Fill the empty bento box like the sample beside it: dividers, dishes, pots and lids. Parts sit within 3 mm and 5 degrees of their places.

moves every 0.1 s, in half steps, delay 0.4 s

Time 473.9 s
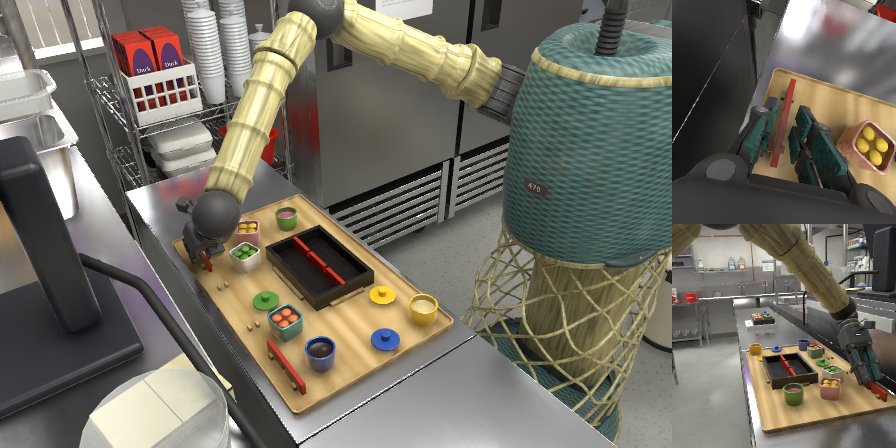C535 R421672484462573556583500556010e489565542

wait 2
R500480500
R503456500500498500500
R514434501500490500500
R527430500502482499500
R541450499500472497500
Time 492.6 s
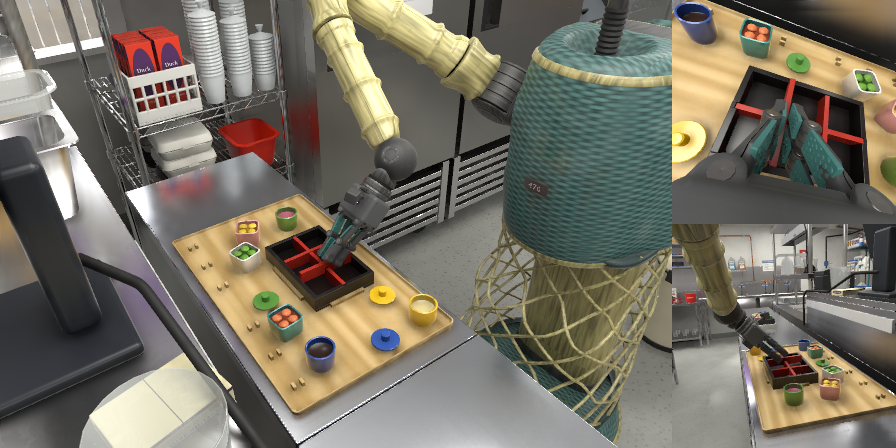C535 R494667468442572461443499582007e491556581

R495500504
R496500498
R499500493
R502500493
R505500496
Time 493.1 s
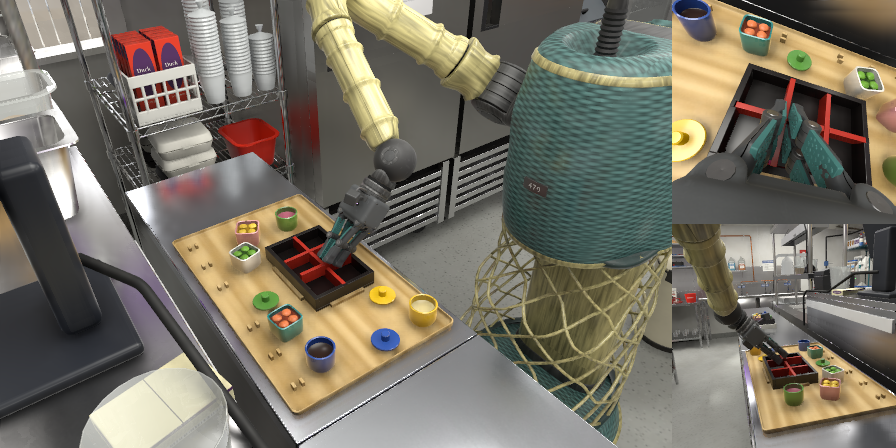C535 R493668468443572461443499582007e491556581

R503502500
R500504503
hold
hold
hold
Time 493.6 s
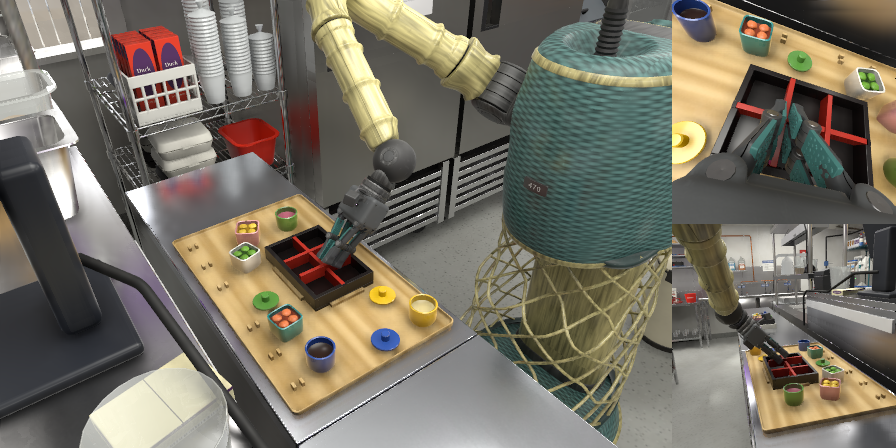C535 R494668468443572462443499582007e491556580

hold
R500508500
R500514500500500500511
R500512500
hold
hold
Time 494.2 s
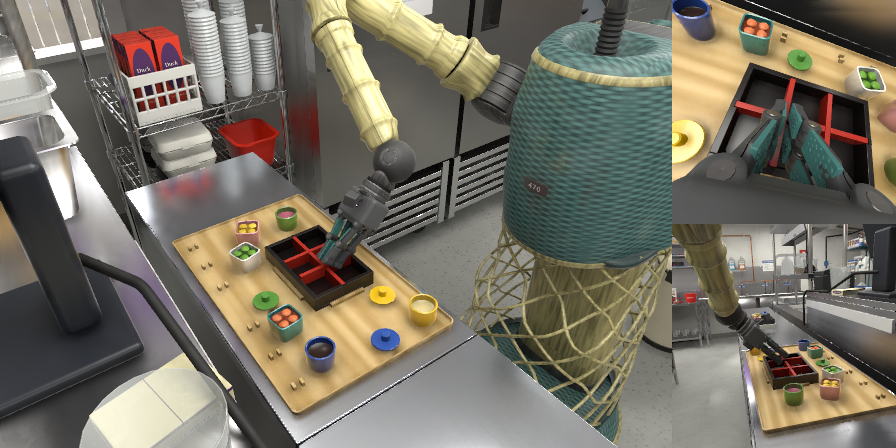C535 R493670468443573462443499582007e490557580

hold
hold
R502478499
R500454494
R488438474500498500500
R474438449500496500540
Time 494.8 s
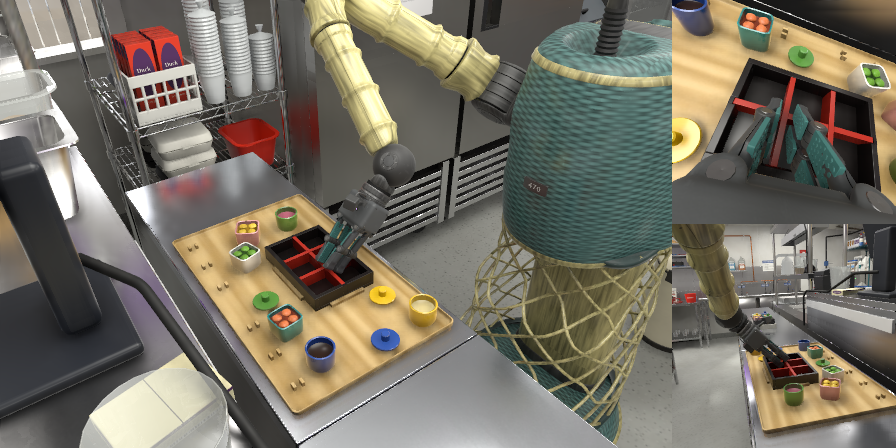C535 R493671468443573462443499582018e490558580

R457458423500494500540
R449482409500494500540
R446496401500492500539
R447500403500492500500
R450500406499492498500
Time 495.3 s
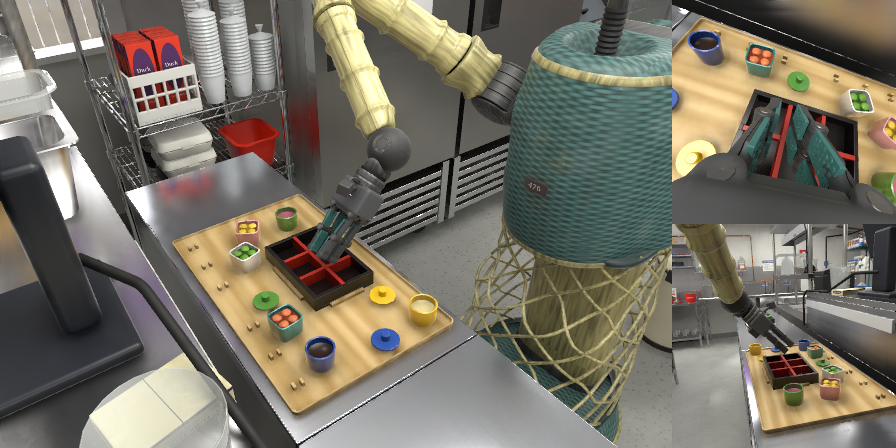C535 R486657456444573460441499581049e495550578

R453502413499492498500
R463502434
R476502457498496501500
R490500479
R498502494
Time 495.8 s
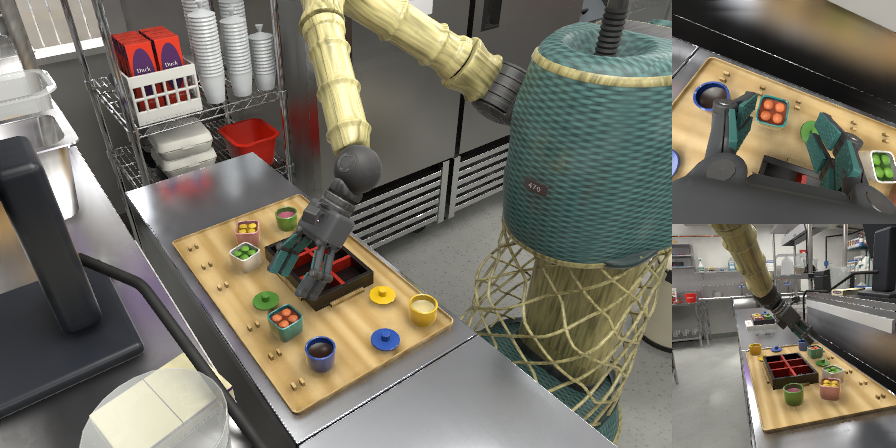C535 R472657431448574457436499577075e493552559

R500502500
hold
hold
hold
hold
